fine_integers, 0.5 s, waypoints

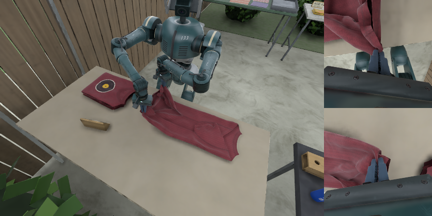R 509 -6 918, -1 1 -100, 39 -92 -1, 4. L 233 -13 916, -8 1 -100, -38 -92 2, 2. Base. Camera 991 367 1661, -57 -29 -77, -48 88 2
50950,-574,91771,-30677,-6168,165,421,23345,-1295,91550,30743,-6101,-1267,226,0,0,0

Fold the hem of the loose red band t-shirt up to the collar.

51049,3711,97441,-31128,-3410,114,76,23581,2872,97295,30971,-3253,-2958,28,1,8,0
